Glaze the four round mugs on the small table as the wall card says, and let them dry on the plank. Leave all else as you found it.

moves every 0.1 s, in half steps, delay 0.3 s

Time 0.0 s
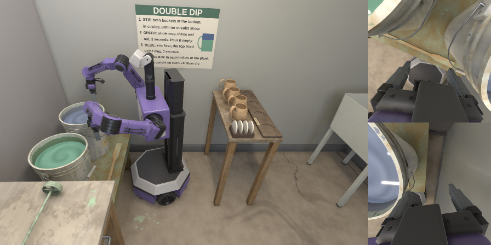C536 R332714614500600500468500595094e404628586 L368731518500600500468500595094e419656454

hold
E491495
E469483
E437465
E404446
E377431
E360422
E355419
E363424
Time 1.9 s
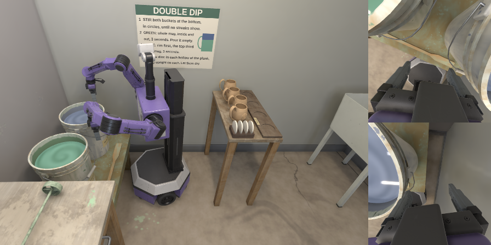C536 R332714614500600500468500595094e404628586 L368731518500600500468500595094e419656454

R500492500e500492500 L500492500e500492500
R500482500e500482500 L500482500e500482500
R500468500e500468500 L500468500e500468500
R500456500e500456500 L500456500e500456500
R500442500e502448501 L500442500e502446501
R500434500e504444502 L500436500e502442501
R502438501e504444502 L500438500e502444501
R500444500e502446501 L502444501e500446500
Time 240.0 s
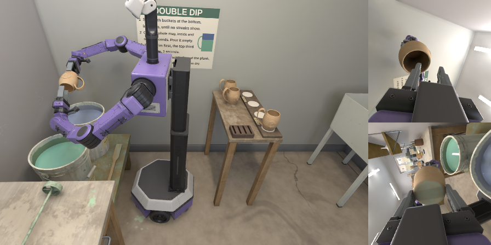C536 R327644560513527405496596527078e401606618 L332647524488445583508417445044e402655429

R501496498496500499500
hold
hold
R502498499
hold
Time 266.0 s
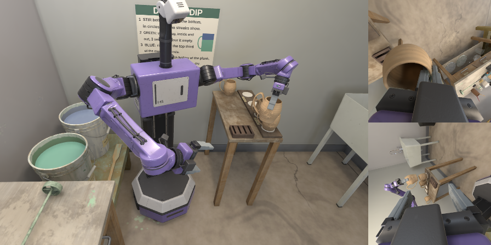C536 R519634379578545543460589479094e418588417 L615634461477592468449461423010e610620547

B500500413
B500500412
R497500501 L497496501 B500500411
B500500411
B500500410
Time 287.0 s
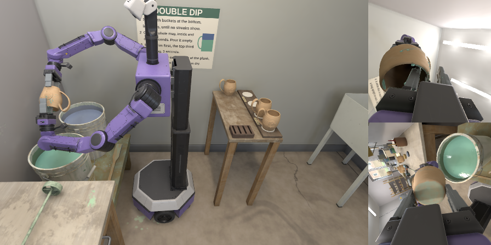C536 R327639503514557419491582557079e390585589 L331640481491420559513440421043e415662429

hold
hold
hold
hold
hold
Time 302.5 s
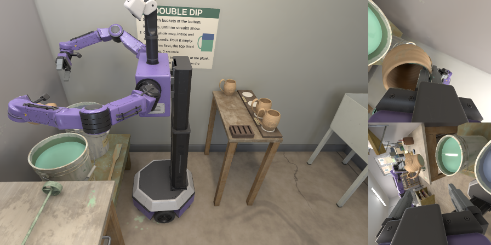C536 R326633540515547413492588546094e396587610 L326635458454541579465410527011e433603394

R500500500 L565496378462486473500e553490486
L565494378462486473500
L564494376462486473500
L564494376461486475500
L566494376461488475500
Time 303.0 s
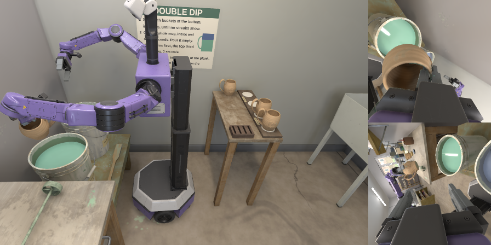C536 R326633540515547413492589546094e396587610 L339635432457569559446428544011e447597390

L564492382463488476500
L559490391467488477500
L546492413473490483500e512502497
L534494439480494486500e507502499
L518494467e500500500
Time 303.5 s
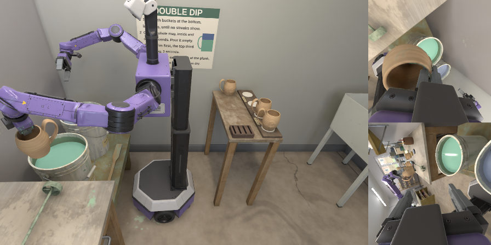C536 R326633540515547413492589546094e396587610 L354634404468589531429455555011e456596388

L508496484e499494502
hold
hold
L502496501498500499500
hold
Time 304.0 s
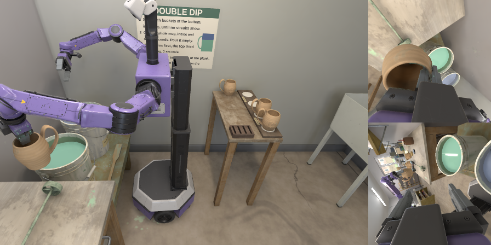C536 R326633539515547413492588546094e396587610 L360633394473594521424466556011e457597388

hold
L502496501499500497500
B500500503
B500500508
B500500514
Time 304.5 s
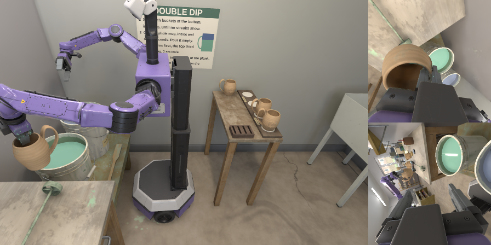C536 R326633540515547413492588546094e396587610 L360633394474594520424467556011e457597388

B500500518
B500500522
L503498499 B500500526
B500500531
R501500498 B500500535
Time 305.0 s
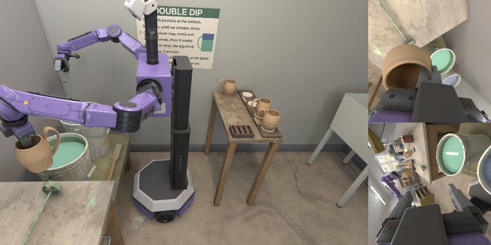C536 R326633534518547413490589545094e393587608 L364633390474595519422468554011e461596388

B500500539
L503498499 B500500542
B500500546
B500500550
B500500554
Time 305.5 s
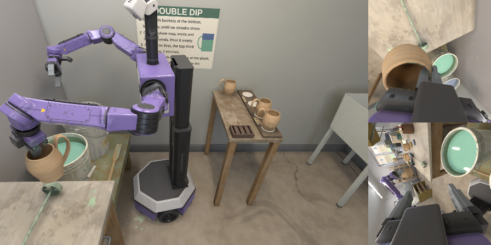C536 R325634516528547416485589544094e383587597 L380633377472595516416468544011e477596386

L503496500 B500500557
B500500561
B500500564
B500500567
R503498500 B500500570
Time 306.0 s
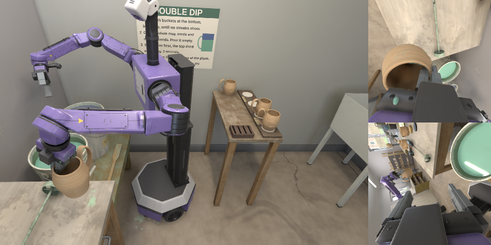C536 R328634487544547423477589540094e370587578 L409633362469595510410468528011e502597389

L504496502 B500500573
B500500575
B500500577
B500500579
B500500582
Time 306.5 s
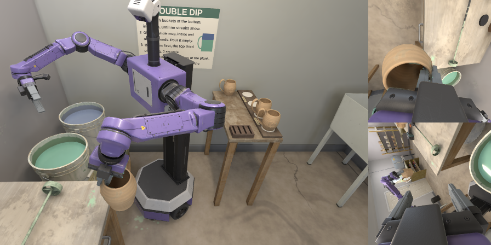C536 R341634451562547436467589533094e359587549 L451633349468595502405468504011e534597399

B500500583
B500500585
B500500586
B500500588
B500500588
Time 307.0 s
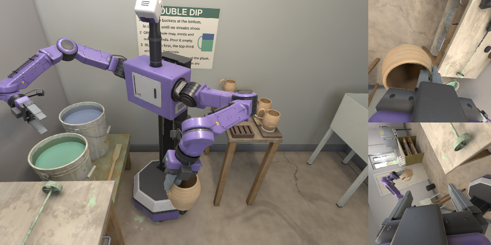C536 R368634414577547457459588522094e356587513 L502633349468595493408468476011e567597421

L500498502500498498500 B500500589
R500500500 B500500590
B500500590
L499496504500500500500 B500500590
R500498502 B500500590
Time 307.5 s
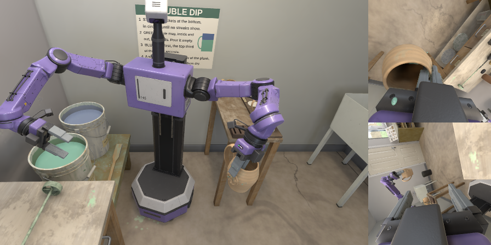C536 R407634385587547484454588508094e365587475 L555633366473595483421468448011e594597455

B500500590
B500500588
L499496502 B500500587
B500500586
B500500586
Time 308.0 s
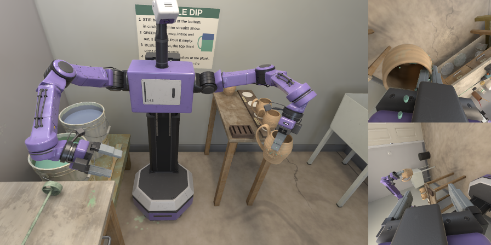C536 R461634368587547516454588491094e391587434 L605633404481595474445468423011e610597505

B500501584
B500501582
B500501580
B499501578
B499501575
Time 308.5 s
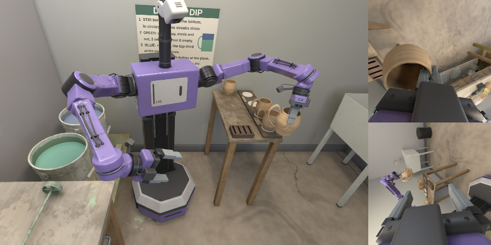C536 R504634370579547540459588479094e415587415 L633633445489595469469467411011e610597539

R496498501 B500501572
L497496499 B500501570
B500501567
B500501564
B500501561
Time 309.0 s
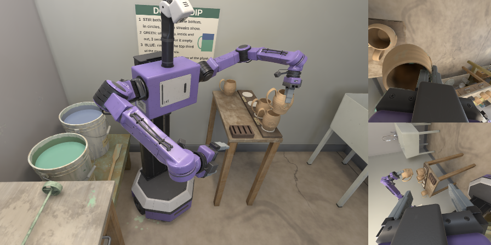C536 R545633383564547561466588468094e447587402 L648633492498595467495467406011e599597576

B500501557
R497500499 B500501554
B499501550
B499501547
L498496499 B500501543
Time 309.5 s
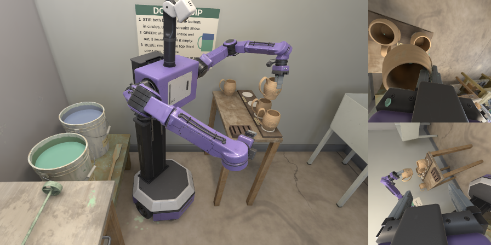C536 R577633405547547575476588460094e480587398 L650633535506595468519467407011e580597606

B500501539
B499501534
B499501530
R496498498 B500501526
L498496498 B500501522
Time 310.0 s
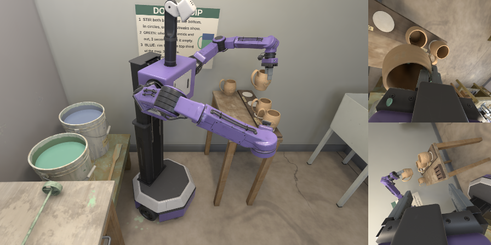C536 R593633421535547581482588457094e496587400 L645633561511595469533467411011e568597619

B500501517
R498500496 L500498496 B500501513
B500501509
hold
hold
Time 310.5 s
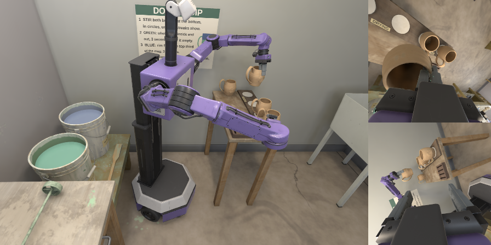C536 R602633432528547584486588456094e507587402 L641633576514595470541467415011e558597626

hold
hold
hold
L527526521 B500500500
L553558541502498500500
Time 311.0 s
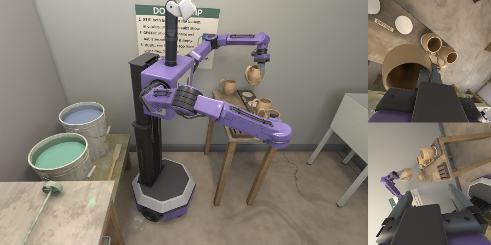C536 R603633433526547584486588455094e509587402 L640633578514595471542467415011e557596628

L569586556
L569598556
L559606548
L545614537502498500500
L531622527
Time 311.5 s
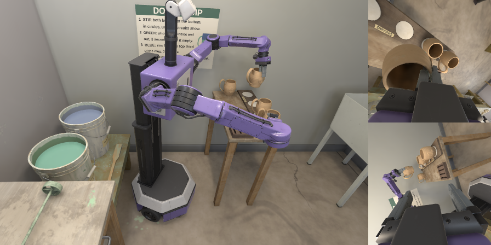C536 R603633433526547584486588455094e509587402 L648643584514595471543468416011e561597624

L521626519e526534485
L514616516e524536487
L510600512
L504574506
L500554502
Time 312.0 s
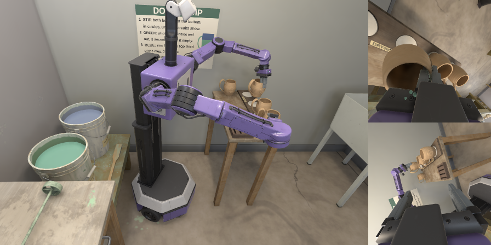C536 R603633433526547584486588455094e509587402 L657666590515595471543468416011e567601621

L498534500
L498524500502500500510
L498512502502500500504
hold
hold
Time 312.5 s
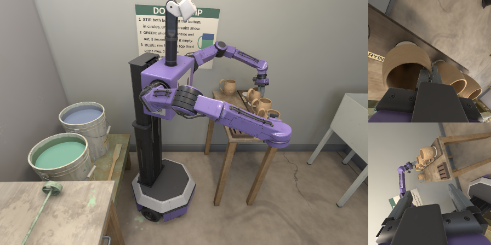C536 R603633433526547584486588455094e509587402 L658682592515595471543468416011e570606619

hold
hold
hold
hold
L500502500
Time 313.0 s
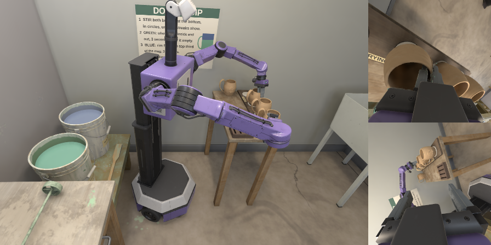C536 R603633433526547585486589455094e509587402 L658684592515595472543469416015e570607618

hold
hold
hold
L498492504
L496480506
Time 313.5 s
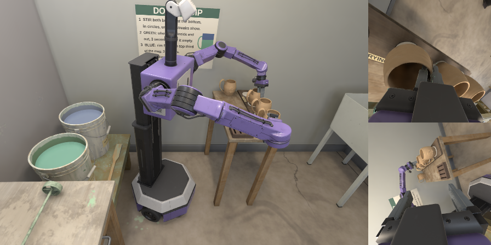C536 R603633433526547585486589455094e509587402 L658684592515595472543469415015e570607618

L494458512
L490436516498500500529
L489410520
L487396524
L479406535500504500500
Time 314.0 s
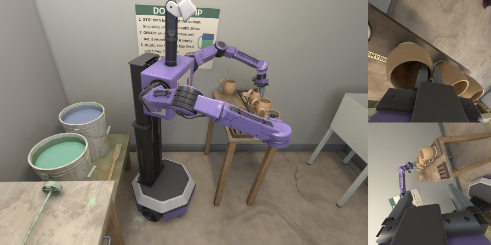C536 R603633433526547585486588455094e509587402 L657681593515595472543469415015e569606619

L467428547500508498500e459510539
L450466565500518496500
L434496582500524494500
L422520592500530494500
L419528596500532494500
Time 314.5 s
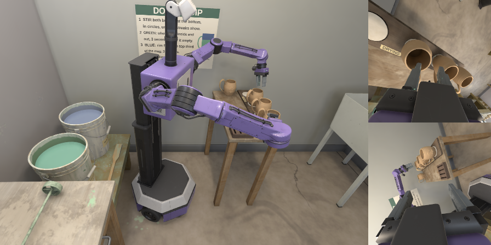C536 R603633433526546585487589456094e509587402 L654663599515595471542468415044e563603625

L414530594502530496500
L410526594506528498500
L404520593512522504500
L400514593516520508500
L400510589520514511500
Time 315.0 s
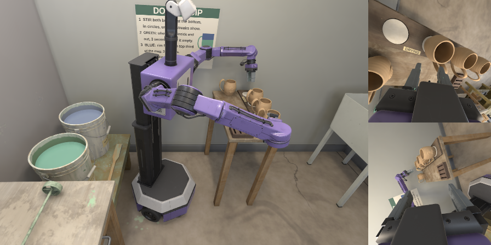C536 R603633433526547585487589455094e509587402 L638664618513594468522466409044e547621637

L408506580520512511500
L428504562516508512500
L451502543512506508500
L473502525
L486502512504502504500
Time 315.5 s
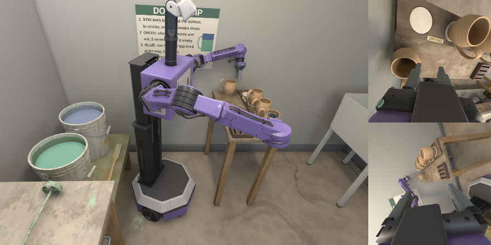C536 R603633433526547585487589455094e509587402 L619667636506597477511476404044e535636639

hold
hold
L498498500
hold
hold
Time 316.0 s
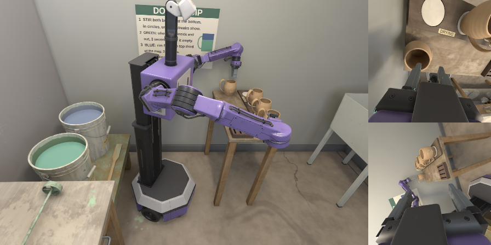C536 R603633433526547585486588455094e509587402 L612668642502598482509482402044e531637639

hold
L500540490492500500500e494528492
L497578480486498498500
L497596476486498498500
L499588480490500498500
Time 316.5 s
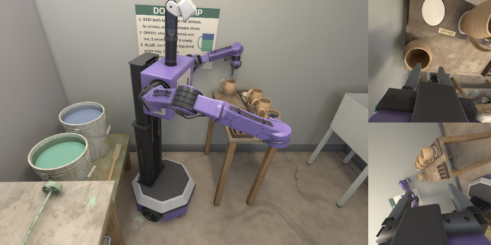C536 R603633433526547585486588455094e509587402 L612668642502598482509482402044e531637639

L500572488
L500560492e496532488
L500538494
hold
hold
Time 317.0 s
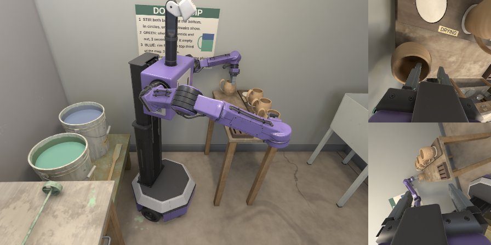C536 R603633433526547584486588455094e509587402 L611684638502597474509474404044e529645637

L500500500500500500460
L500500500500500500460
L500500500500500500468
hold
hold
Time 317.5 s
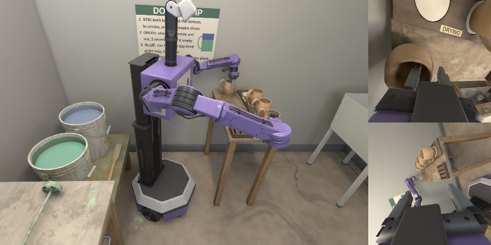C536 R603633433526547585487588455094e509587402 L611689638502597474509474404032e529648636

hold
L502470494
L502438488502498500500
L503398480e506456516
L499376474e510450516
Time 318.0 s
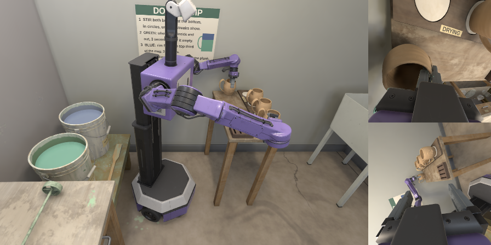C536 R603633433526547585486588455094e509587402 L611689638502596474509474404011e529648636

L501364468
L503364462500502500500
L507374450498504500500
L508382436496508500500
L512394418494510500500
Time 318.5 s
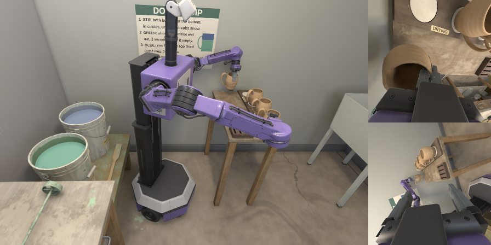C536 R603633433526547585486588455094e509587402 L612667633503597474510474404011e531637639

L515402404494512500500
L515412396492512502500
L515422400492510502500
L512440422494508500500
L509458448496506500500
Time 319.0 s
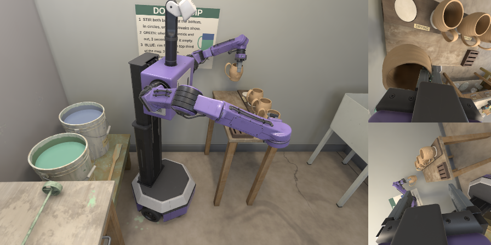C536 R603633433526547584486588455094e509587402 L614646620502596471506471404011e536627640

L503476472
L502486488
hold
L500496498
hold
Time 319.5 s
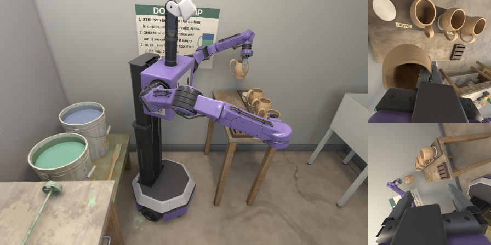C536 R603633433526547585486588455094e509587402 L617635604499594467501467406011e543620638

hold
hold
hold
L498496498
hold
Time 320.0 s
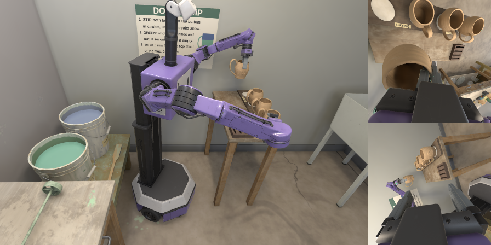C536 R603633433526547584486588455094e509587402 L617634604499594467500467406011e544620638

hold
hold
hold
B500500498
B500500494
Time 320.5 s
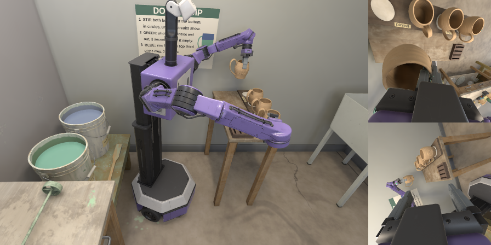C536 R603633433526547584486588455094e509587402 L617634604499594467500467406011e544620638

B500500489
B500500484
B500500480
R498500496 B500500476
B500500471
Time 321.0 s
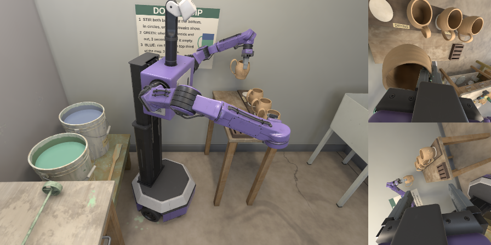C536 R602633432528547584486588456094e507587402 L618634602498594467499467406011e546620637

L500498498 B500500467
B500500463
B500500460
B500500455
B500500451
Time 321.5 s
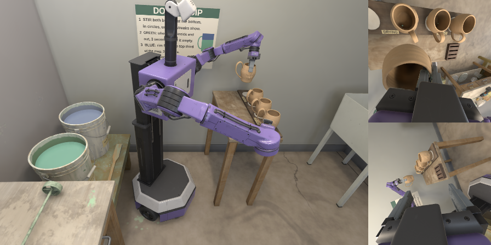C536 R593633420535547581482588457094e495587399 L625634588495594467490467406011e556620630

B500500448
B500500444
R497500499 L499496498 B500500441
B500500437
B500500434
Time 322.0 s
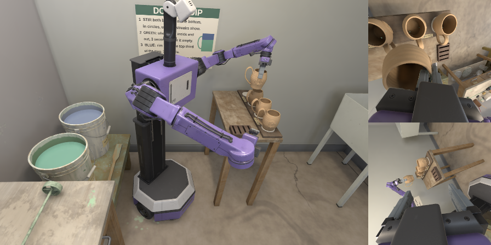C536 R574633402549547574475588461094e475587398 L634634562490594468474467409011e574620615

B500500431
R496498500 B500500429
B501500426
B501500423
B500500421
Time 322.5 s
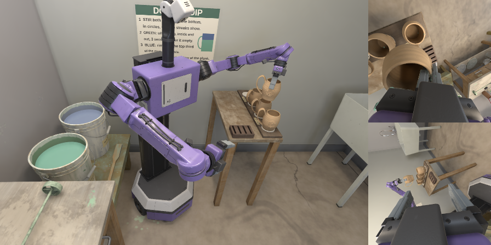C536 R544634382565547560466588468094e446587402 L640634524483594472454467418011e594619590

B500500419
L497496500 B500500418
B500500416
B500500414
B500500413
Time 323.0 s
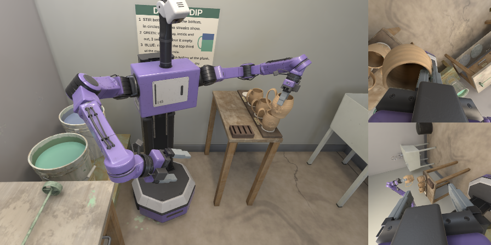C536 R502633369579547540458588479094e414587416 L634634477475594478432467434011e609619554

R497500501 B500500412
B500500411
B500500410
B500500410
B500500410
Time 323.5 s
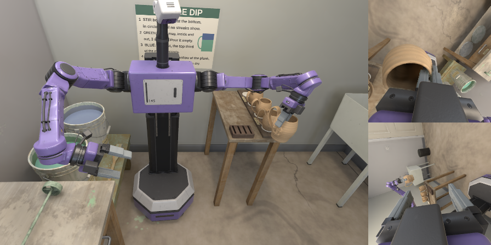C536 R454633369588547513454588493094e385587441 L613634430470594487415467459011e613619511

B500500410
B500500411
B500500412
B500500412
B500500413
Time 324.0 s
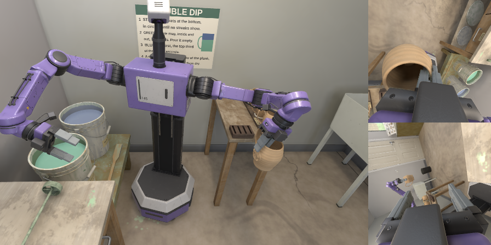C536 R405633386587547484454588508094e364587476 L576634391467594497406467489011e603619467

B500500414
B500500416
B500500418
B500500420
B501500422
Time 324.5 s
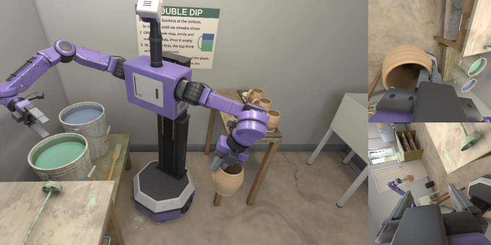C536 R366633416577547457459588522094e356587514 L530634366468594508408467519011e579619430

B501500425
R500500500 L501498502 B500500427
B499500430
B500500432
B500500436
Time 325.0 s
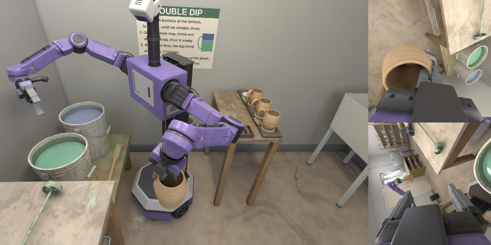C536 R339633456560547435468589534094e361587556 L479634357472594518418467547011e543619401

B500500439
R500500500 B500500442
L503496500 B500500446
B500500450
B500500453
